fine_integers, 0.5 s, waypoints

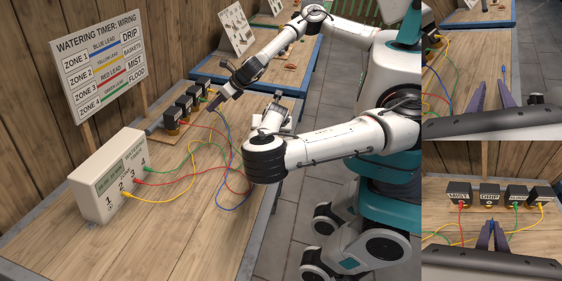R 646 -42 102, 62 -5 -78, -7 -100 0, 12. L 404 -24 68, 24 -66 -71, -94 -34 0, 34. Base. Camera 187 876 691, 36 -72 -59, -89 -45 -1
64603,-4199,10171,29374,-979,10334,1212,40446,-2410,6750,20918,-14780,8621,3432,0,0,0

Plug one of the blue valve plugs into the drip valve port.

68561,-3571,8290,29896,1197,10499,0,37713,-7152,5418,19435,-16118,8066,3432,-4,-2,0
